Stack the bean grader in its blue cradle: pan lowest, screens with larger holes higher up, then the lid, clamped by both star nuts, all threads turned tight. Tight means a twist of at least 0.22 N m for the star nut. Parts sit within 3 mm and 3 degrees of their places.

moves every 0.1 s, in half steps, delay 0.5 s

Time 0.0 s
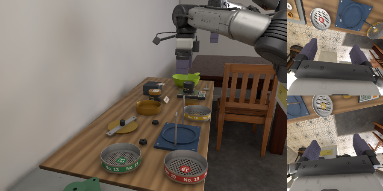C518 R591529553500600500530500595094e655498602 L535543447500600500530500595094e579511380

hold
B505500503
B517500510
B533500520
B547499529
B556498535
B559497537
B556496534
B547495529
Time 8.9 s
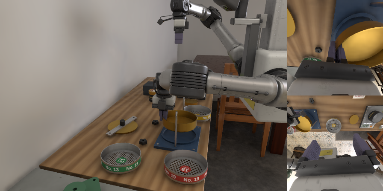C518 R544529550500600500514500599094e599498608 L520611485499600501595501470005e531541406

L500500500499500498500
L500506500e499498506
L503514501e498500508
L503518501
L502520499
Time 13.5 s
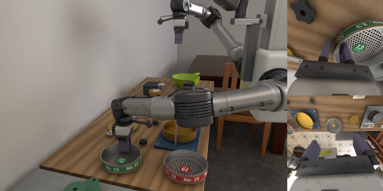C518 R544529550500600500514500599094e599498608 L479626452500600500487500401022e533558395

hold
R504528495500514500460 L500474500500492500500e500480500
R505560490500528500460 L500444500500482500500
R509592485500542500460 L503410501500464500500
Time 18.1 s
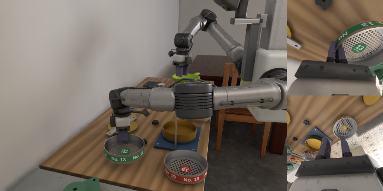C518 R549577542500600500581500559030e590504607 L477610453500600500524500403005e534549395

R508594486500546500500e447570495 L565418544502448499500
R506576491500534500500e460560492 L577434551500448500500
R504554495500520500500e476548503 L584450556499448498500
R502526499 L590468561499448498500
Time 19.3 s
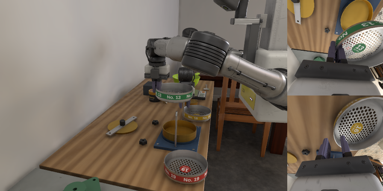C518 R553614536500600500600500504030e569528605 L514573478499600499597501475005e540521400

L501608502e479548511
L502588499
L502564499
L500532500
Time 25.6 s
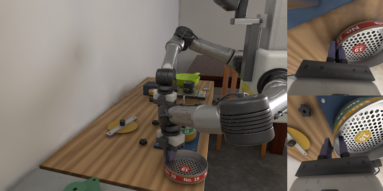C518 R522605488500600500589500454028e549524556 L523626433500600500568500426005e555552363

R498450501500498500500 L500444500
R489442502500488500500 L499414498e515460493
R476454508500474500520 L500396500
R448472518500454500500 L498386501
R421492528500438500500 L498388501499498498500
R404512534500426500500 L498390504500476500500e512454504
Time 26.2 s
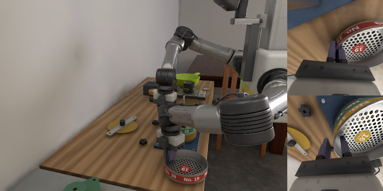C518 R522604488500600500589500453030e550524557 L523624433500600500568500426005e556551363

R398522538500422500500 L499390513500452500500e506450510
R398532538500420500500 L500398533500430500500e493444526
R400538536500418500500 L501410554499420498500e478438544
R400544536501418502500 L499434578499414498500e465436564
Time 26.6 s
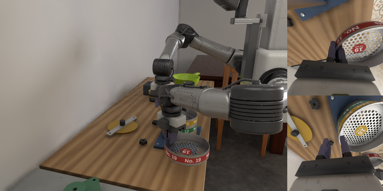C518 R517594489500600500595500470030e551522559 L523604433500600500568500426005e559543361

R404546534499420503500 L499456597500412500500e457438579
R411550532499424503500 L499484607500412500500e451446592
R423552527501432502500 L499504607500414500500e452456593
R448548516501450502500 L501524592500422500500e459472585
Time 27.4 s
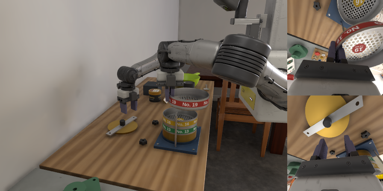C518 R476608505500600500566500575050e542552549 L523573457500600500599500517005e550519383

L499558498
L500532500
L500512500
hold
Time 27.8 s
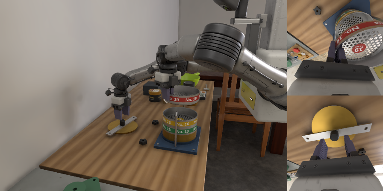C518 R471615507500600500551500586050e542557544 L523582469500600499585501553005e544519393

hold
R497514499 L500508500
R498530501 L500516500
R500540500 L502520499
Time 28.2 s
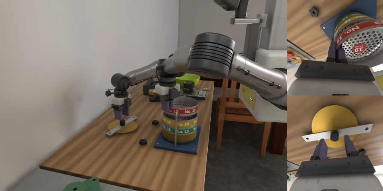C518 R471615507500600500552500586050e542557544 L523591469500600500584500554005e542522393

R500538500500500500460 L502518499
R500530500500500500460 L500514500
R500522500500500500460 L500510500500500500525
R498512501 L500506500
R500504500498500501460
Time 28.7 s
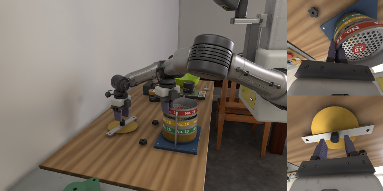C518 R470618507500600500552500586050e542559543 L523593469500600500584500553005e542523393

R500500500498500501465
R500500500
hold
hold
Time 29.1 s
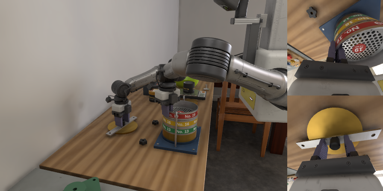C518 R470624507500600501552500586039e542563542 L523596469500600500585500553006e541525394

hold
R500472500500498500500 L500474500
R503442498 L499448498
R513408494500496500500 L495434489500498500500e524468485
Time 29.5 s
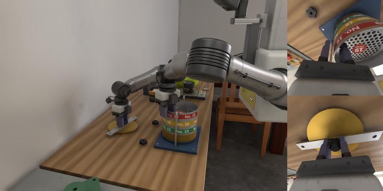C518 R470625507500600500552500586027e542563543 L523597469500600500585500553030e541525394

R526394489500494500500 L493438474500496500500e528472473
R543390482500492500500 L488446444500494500500e538484451
R556398477499492498500 L480458418500492500500
R569410471499492498500 L462478406499492498500
R579416467499492498500e517426534 L446494409499492498500
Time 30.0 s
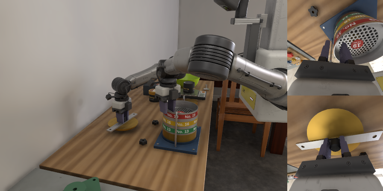C518 R471618506500600500551500586027e542560544 L523590469500600500584500554030e542523393

R585424466500492500500 L426510426500492500500
R588432464500492500500 L412520446500492500500e492520495
R593440463502492499500 L402530476498492501500e473516524
R596444461501492497500 L397534501498492501500e457516548
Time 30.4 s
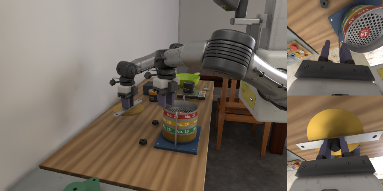C518 R482595502500600500545500589027e544542555 L518580454500600500582500558030e551521380

R598450460499492498500 L399538523498492501500e446522564
R601456458499492498500 L407538537501492502500e446522572
R603466457500492500500 L430536539499494503500
R605474456500492500500 L453532530499496503500
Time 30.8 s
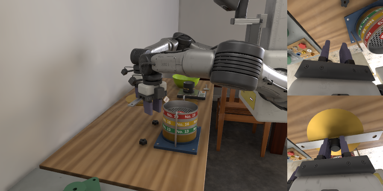C518 R500581494499600500540500592027e548529560 L502583442501600500578499562030e550526378

R598490460500494500500 L477518517
R585504466499494498500e508480483 L493508507
R555522475
R525528487
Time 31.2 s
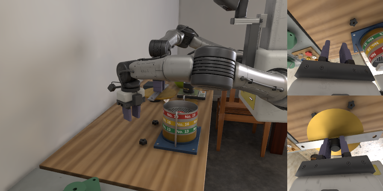C518 R520573486500600500535500594027e552520561 L484590447501600500575500567030e540530390

R507522496500498500500
hold
hold
hold
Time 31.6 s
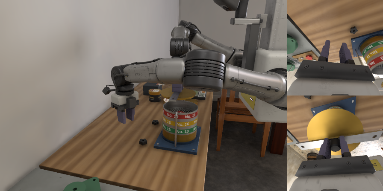C518 R537574480500600500531500595027e554516559 L481593449500600500574500567030e538532393

R497512499
R496526500
R498532501
R500526500
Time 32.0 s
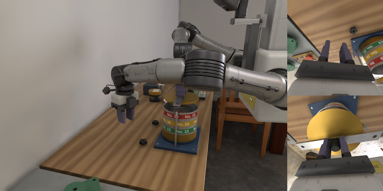C518 R538577479500600500530500595027e553517558 L481593450500600500574500567030e538532393

R500522500
R500520500
R500518500
R500516500
R500508500
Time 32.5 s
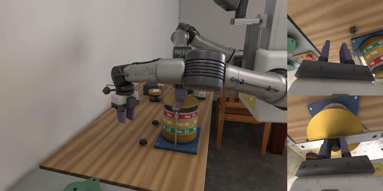C518 R538581479500600500531500595027e552520558 L481593450500600500574500567030e538532393

hold
hold
R500502500500500500522
hold
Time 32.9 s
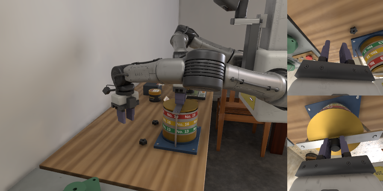C518 R538586479500600500531500595027e550522558 L481593450500600500574500567030e538532393

hold
hold
hold
hold
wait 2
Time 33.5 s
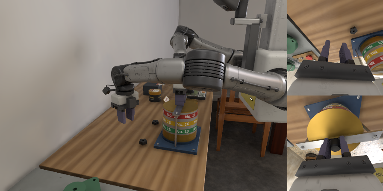C518 R538587479500600500530500595030e550523558 L481593450500600500574500567030e538532393

R500488500 L506508510500496500518
R500466500 L520526525500492500500
R496452505e513474506 L535548542500490500500
R491454513500498500500e512476511 L547566556500486500500
R477470531500492500500e507492526 L551578563500484500500
R457484553500488500500e504506545 L551584563500484500500
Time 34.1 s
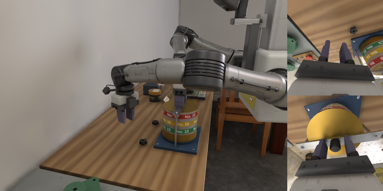C518 R538587479500600500531500595049e550523558 L481593450500600500574500567030e538532393

R441502572500484500500 L539578547502486499500
R437514580500484500500 L522564528502490499500
R437530580500482500500 L511542510e491516515
R437540577500482500500 L504520502
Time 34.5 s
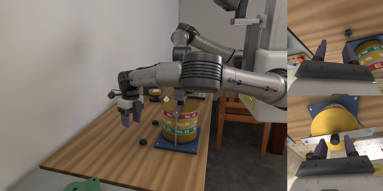C518 R537580480500600500530500595049e552519559 L487601457500600500569501572048e537534396

R441554572500482500500
R448566563500482500500
R459580552501482502500e494546525
R469592538501482502500e493550519
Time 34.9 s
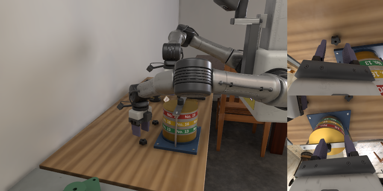C518 R525580495500600500519500598049e553524573 L495618467500600500561500579048e532540402

R482600523500486500500e489556509
R492604510500490500500e487560501
R497592502e489546493
R500572500e491538494
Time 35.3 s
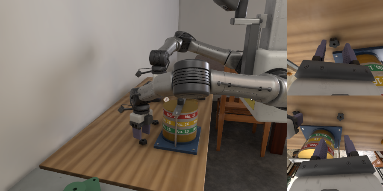C518 R514591509500600500506500600049e552534581 L495619467500600500561500579048e532540403

R500544500500500500500e495524496
hold
hold
R500498500
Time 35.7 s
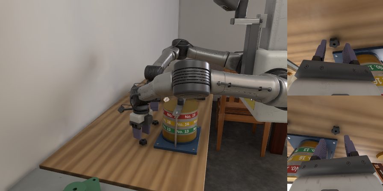C518 R510612514500600500496500600049e550545582 L495619467500600500561500579048e532539403

hold
R500508500 L500508500
R500520500 L499520498
R500532500 L499532498
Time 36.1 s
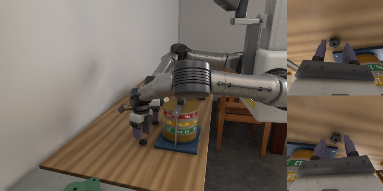C518 R510620514500600500496500600049e549548581 L496619467500600500561500579048e532540403

R500534500 L500536500
R500530500500500500460 L501532502500500500460
R500524500500500500460 L500524500500500500460
R500514500500500500460 L500514500500500500460
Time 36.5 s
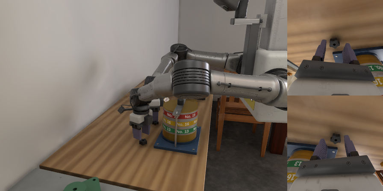C518 R510621514500600500496500600049e549549581 L495621467500600500561500579048e532541403

R500508500
R500502500500500500460 L500502500500500500460
R500500500500500500461 L500500500500500500465
hold
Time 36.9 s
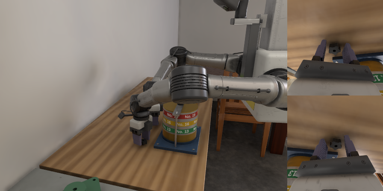C518 R510627514500600500496500600049e548552580 L495627467500600500561500579048e531544403

hold
hold
hold
R500476500500494500500 L500476500
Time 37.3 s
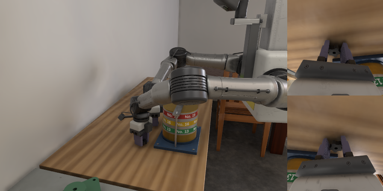C518 R510628514500600500496500600032e548554580 L495628467500600500561500579033e531545404

R502448499500486500500 L500448500500498500500e508464495
R508420497500470500500 L500416500500490500500
R517406494500458500500 L500400500500478500500
R531400490500450500500 L502392499500456500500
R543404485500448500500e515442509 L504390500500436500500e523434495
R550408483500448500500 L508390497499424498500e527430497
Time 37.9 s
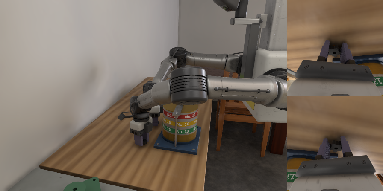C518 R510625513500600500493500600032e549551581 L496625467500600500561500579032e532542403

R556412479502448499500 L511392495499422498500e530432495
R562416478502448499500 L516394492500422500500e532436492
R568422476500448500500 L522394491500422500500e539434490
R572428476499450498500 L534398486500422500500e544434484
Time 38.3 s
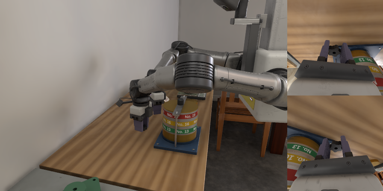C518 R514609512500600500469500595032e550543583 L496608467500600500548500588032e535534401

R576434474501450497500 L546408483500422500500e550438478
R571448474502456499500 L561426476500426500500e554444469
R561466476500464500500 L573450469499428498500e551466457
R540492485499476498500 L584486464499428498500e545488444
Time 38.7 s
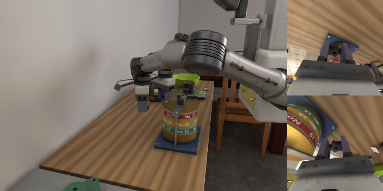C518 R525591508499600500436499577032e554532584 L498586466500600500495500600032e541520399

R519514493499488498500 L588516464500426500500e536508437
R506518499 L581544468500426500500e526518444
L568558474500430500500
L543556482499450498500
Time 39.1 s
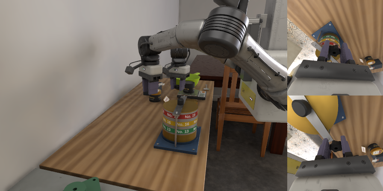C518 R540577503500600500414500551032e556525583 L507567463499600500444500583032e551507395

L521544492502472499500
L506526499502488499500
L502510499
hold
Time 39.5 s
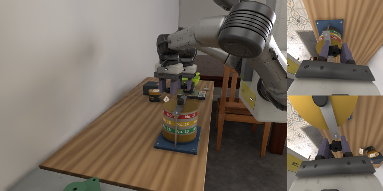C518 R545578501500600500409500541032e556525582 L524568456499600500411500545032e559507383

hold
R500512500 L500514500
R500526500 L499526498
R500532500 L502532499
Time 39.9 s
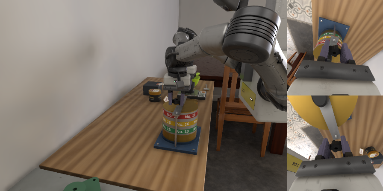C518 R545578501500600500409500541032e556525582 L530578453500600500402500521032e559509380

R500528500 L500528500
R500522500 L500522500
R500516500 L500514500
R500510500 L500508500
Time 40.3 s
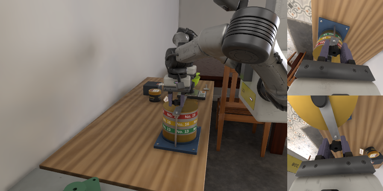C518 R545579501500600500409500541032e556525582 L530579453500600500402500521032e559509380

L500506500
R500502500
hold
hold
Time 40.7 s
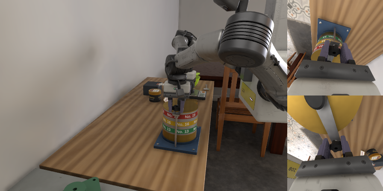C518 R545585501500600500409500541032e554529582 L530585453500600500402500521032e557512381

R497502502500548500500e503486498 L497502502500548500500e487526491
R495500503500598500500 L493502504500598500500
R493500504500626500500e512466497 L494502506500626500500
R494500506500628500500e514466496 L495502508500628500500
R497500507500628500500e515466498 L495502508500630500500
R498500508500626500500 L498502508500630500500
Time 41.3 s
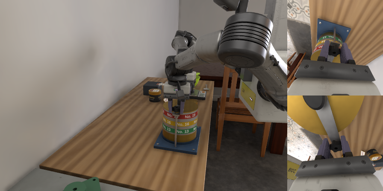C518 R545585501500600500409500541032e554529582 L530585453500600500402500521032e557512381

R500500507500626500500e516464495 L501502509500630500500
R501500506502628499500 L503502508500628500500
R504502507502628499500e519458488 L504502507500628500500
R504500507500628500500e520456487 L506502506500628500500e494518501
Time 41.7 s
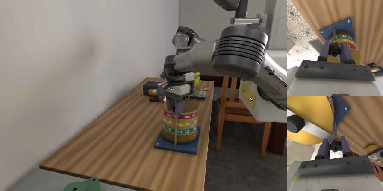C518 R544585502500600500463500593032e556523582 L529585454500600500444500583032e553519379

R505500504500628500500e523456483 L508502505500628500500e493516500
R507500503500628500500 L508502502500630500500e493520497
R507502500500628500500 L507502500500630500500
R507502500500628500500e526452470 L508502497500628500500e497520495
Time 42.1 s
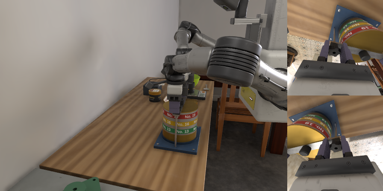C518 R544585504500600500549500587032e559517581 L529585456500600500530500595032e551524378

R508502497500628500500 L507502496500628500500e499518494
R507502496500628500500 L507502496500628500500e499516494
R506502494500626500500 L505502492500628500500e499520491
R505502492500626500500 L505502492500628500500e499520491
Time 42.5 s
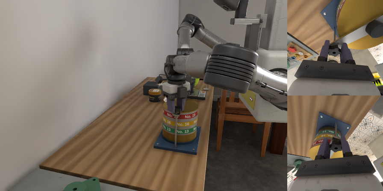C518 R545585505500600500599500516032e564508578 L530585457500600500593500536032e549527378

R502502492500628500500 L502502492500628500500e501520490
R502502492500628500500 L501502490500628500500
R499502491500628500500e538458432 L498502489500628500500
R497502492500628500500e537460427 L496502490500628500500
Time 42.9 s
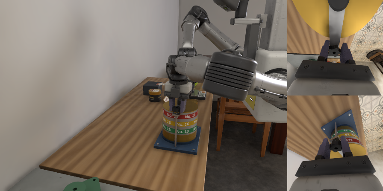C518 R547586505500600500566500425032e571495569 L532585456500600500580500440032e549532376

R496502493500628500500e539466426 L495502492500628500500
R494502494500620500514 L493502493500620500513
R495502496500582500500 L495502496500582500500
R497502499500540500500e503496486 L496502498500540500500
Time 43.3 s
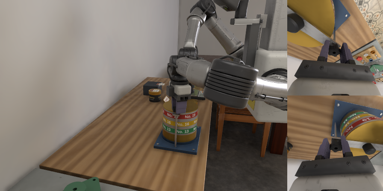C518 R548586503500600500482500402032e578486556 L533585455500600500503500400032e549536374

R498502501500508500500 L497502499500508500500
R500502500500486500500e482510528 L498500501500486500500
R500500500500444500500e464526560 L500500500500446500500e502488503
R500498500500406500500 L501500502500406500500
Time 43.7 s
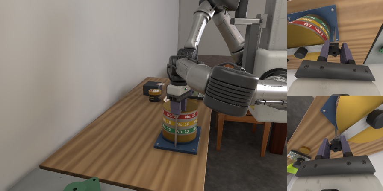C518 R547586502500600500419500442032e584481546 L532586453500600500432500426032e549539373

R498498501500386500500 L499500503500386500500
R498500501500382500500 L498500501500380500500e502484503
R498500501500384500500 L498500501500380500500
R498500501500384500500 L498498501500380500500
